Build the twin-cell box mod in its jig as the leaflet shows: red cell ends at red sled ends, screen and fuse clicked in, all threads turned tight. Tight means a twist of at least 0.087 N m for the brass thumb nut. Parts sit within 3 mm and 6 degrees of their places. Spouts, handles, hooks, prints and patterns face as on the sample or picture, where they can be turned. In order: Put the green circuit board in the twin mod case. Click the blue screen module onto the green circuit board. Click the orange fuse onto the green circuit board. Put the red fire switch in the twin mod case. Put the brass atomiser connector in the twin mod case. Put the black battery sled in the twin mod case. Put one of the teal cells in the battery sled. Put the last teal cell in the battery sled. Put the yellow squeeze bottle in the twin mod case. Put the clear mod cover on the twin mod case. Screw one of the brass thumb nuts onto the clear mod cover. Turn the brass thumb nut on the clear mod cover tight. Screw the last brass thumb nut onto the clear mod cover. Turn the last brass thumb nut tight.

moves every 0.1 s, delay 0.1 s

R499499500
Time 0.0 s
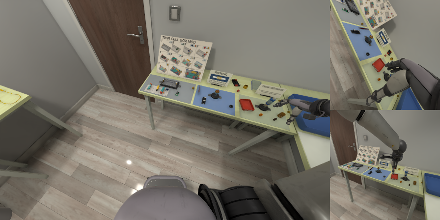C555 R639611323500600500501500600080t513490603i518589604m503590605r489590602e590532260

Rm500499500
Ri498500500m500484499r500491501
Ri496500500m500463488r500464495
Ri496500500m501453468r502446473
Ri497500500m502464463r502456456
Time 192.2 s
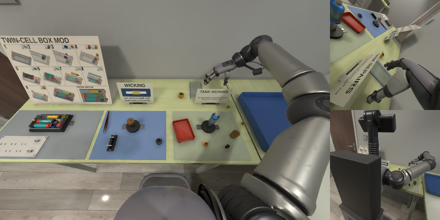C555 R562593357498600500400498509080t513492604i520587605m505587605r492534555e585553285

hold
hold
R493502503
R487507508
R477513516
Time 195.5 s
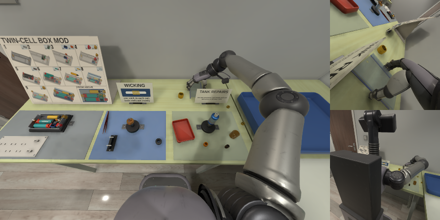C555 R543611365500600500400500508069t513499604i520580605m505581605r492534555e576559294

Rm500495500
Rt500505500i500497500m500499500
Rt501511501i500494501m500498500r500500499
Rt501515501i500493501m500496500r500500497
Rm500495500
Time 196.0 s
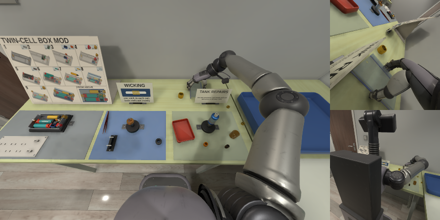C555 R543611365500600500400500508066t513500604i520578605m505579605r492534555e576559294

Rm500494500
Ri499492500r500500498
Rr500500498
hold
Rr500500498
R499498499
R499493499
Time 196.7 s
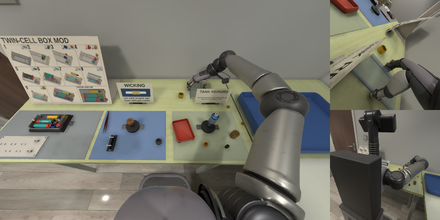C555 R543611365500600500400500508065t513500605i520578605m505578605r492534550e576559294

R499486500r500501498
R498476502
R496468504
R493458507500502500500
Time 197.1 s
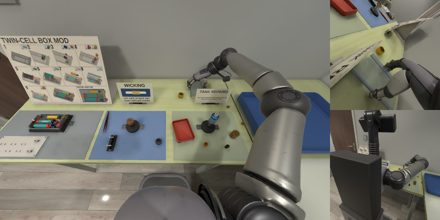C555 R543608366500600500400500508065t513500605i520578605m505578605r492535548e575557294

R490451507500507500500r500501499
R488452499500518500500
R486459487500529501500e526470470
R486468476500536501500e536469458
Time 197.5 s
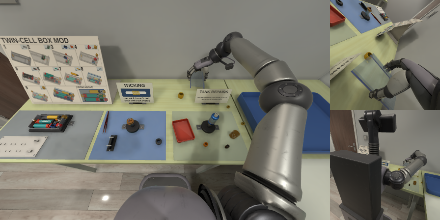C555 R540593368500600500401500516065t513500605i520578605m505578605r492536547e572551293

R486474471501539501500
R485477470501539501500
R485479470500539501500
R486479470500539501500
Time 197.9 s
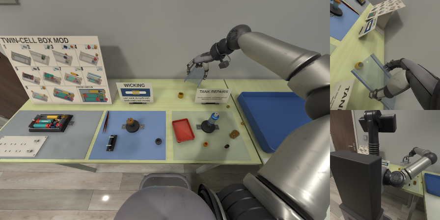C555 R536583360500600501418500557065t513500605i520578605m505578605r492536547e583539279

R486480471499540501500
R485483471500540500500e478453462
R485488471500539500500
R485501473500538500500
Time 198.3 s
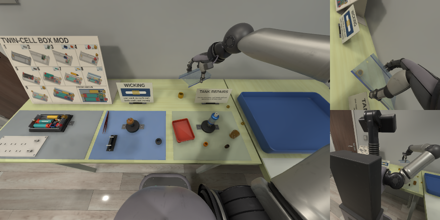C555 R531576350500600501452499588065t513500605i520578605m505578605r492536547e580524265

R486514476500536501500
R489522482500528501500
R493522488500519501500
R496514494500510500500
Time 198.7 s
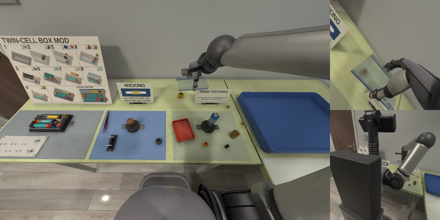C555 R527579341500600501492499600065t513500605i520578605m505578605r492536547e564510256

R498507497
hold
hold
R499499500
